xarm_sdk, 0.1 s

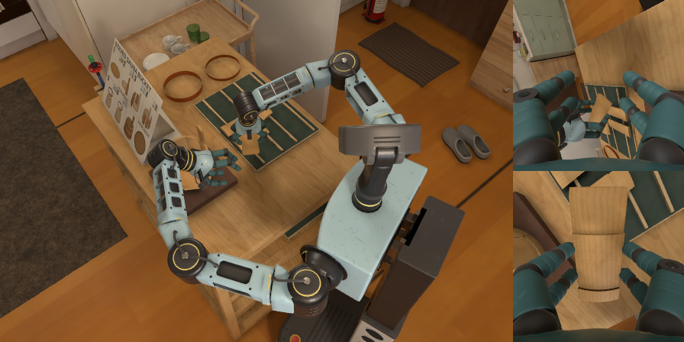R 540 -205 174, 16 -20 -97, -78 -62 0, 51, tips 19 -34 131, 19 34 131, -19 34 131, -19 -34 131. L 470 2 274, -47 -57 -67, 43 52 -74, 54, tips 19 35 131, 19 -35 131, -19 -35 131, -19 35 131. Base. Camera -45 538 1328, 34 -45 -82, -83 -55 -5
right.set_servo_cartesian([539.6, -204.6, 174.3, -180.0, -15.1, -51.5])
right.set_gripper_position(391)
right.move_thumb(18.7, -33.6, 131.0)
right.move_index(18.6, 33.9, 130.9)
right.move_middle(-18.6, 34.2, 131.1)
right.move_ring(-18.6, -34.3, 130.8)
left.set_servo_cartesian([469.7, 2.1, 274.3, -132.3, 0.1, 140.3])
left.set_gripper_position(412)
left.move_thumb(18.6, 35.3, 131.0)
left.move_index(18.6, -35.0, 131.1)
left.move_middle(-18.6, -34.6, 131.3)
left.move_ring(-18.6, 35.1, 130.9)
base.move(0.0, 0.0, 0.0)

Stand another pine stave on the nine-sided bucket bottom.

right.set_servo_cartesian([540.5, -188.7, 196.0, -179.6, -18.5, -39.6])
right.set_gripper_position(280)
right.move_thumb(18.7, -30.2, 130.8)
right.move_index(18.6, 27.9, 130.2)
right.move_middle(-18.6, 27.8, 130.3)
right.move_ring(-18.6, -27.9, 130.1)
left.set_servo_cartesian([469.8, 1.7, 273.8, -132.3, 0.1, 140.3])
left.set_gripper_position(415)
left.move_thumb(18.6, 35.9, 131.0)
left.move_index(18.6, -35.9, 131.2)
left.move_middle(-18.6, -35.8, 131.3)
left.move_ring(-18.6, 35.5, 130.9)
